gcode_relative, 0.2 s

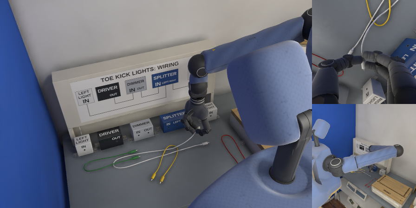R 684 -207 61, 2 1 -100, 92 40 2, 1, tips 0 -14 159, 15 5 160, -15 13 160. Base. Camera -168 310 1030, 73 -28 -63, -40 -91 -6

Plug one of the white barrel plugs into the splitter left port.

G91 G1 X1.4 Y13.4 Z4.9 A-0.3 B-0.6 C15.0 S0.0
M100 (thumb) 0.0 1.1 -0.5
M100 (index) 0.0 -0.8 -1.1
M100 (middle) 0.0 -1.1 -0.9
